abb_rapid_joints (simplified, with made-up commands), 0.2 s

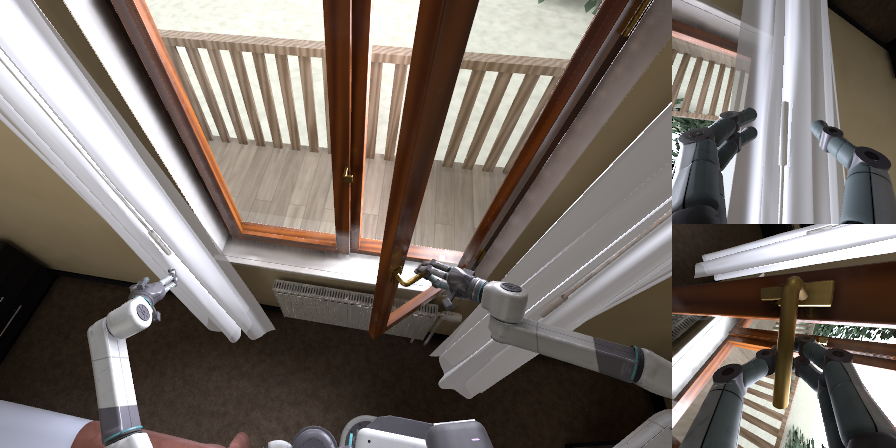R joints 132 45 -119 129 60 -14 55, 512 57 1294, 42 81 -42, 19 37 91, 0, tips 0 -4 143, 12 5 145, -12 0 144. L joints 89 116 -80 81 -77 45 75, 400 839 1204, 72 32 -62, -41 91 0, 60, tips 0 39 146, 12 -38 147, -12 -38 147. Torso joints 319. Camera 37 187 2210, 54 12 -83, 18 -98 -3
T_ROB_R: MoveAbsJ [132.0,44.6,-119.2,129.1,60.2,-13.8,55.0], v10, fine, tool0;
T_ROB_R: g_MoveTo 0.0;
T_ROB_R: Set_thumb [0.0,-4.4,143.2];
T_ROB_R: Set_index [11.5,4.8,145.3];
T_ROB_R: Set_middle [-11.5,0.0,144.1];
T_ROB_L: MoveAbsJ [88.7,116.2,-80.5,81.0,-76.5,45.0,74.6], v10, fine, tool0;
T_ROB_L: g_MoveTo 60.0;
T_ROB_L: Set_thumb [0.0,39.3,145.6];
T_ROB_L: Set_index [11.5,-37.7,147.0];
T_ROB_L: Set_middle [-11.5,-37.9,146.8];
Set_torso [319.1];

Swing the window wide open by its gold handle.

T_ROB_R: MoveAbsJ [143.6,46.1,-126.7,132.8,86.8,-7.6,32.2], v300, fine, tool0;
T_ROB_R: Set_thumb [0.0,14.6,131.2];
T_ROB_R: Set_index [11.5,-5.2,140.5];
T_ROB_R: Set_middle [-11.5,-12.7,137.3];
T_ROB_L: MoveAbsJ [88.7,116.1,-80.5,80.8,-76.6,45.0,74.6], v10, fine, tool0;
T_ROB_L: g_MoveTo 60.2;
T_ROB_L: Set_thumb [0.0,39.5,145.6];
T_ROB_L: Set_index [11.5,-38.0,147.1];
T_ROB_L: Set_middle [-11.5,-38.0,146.7];
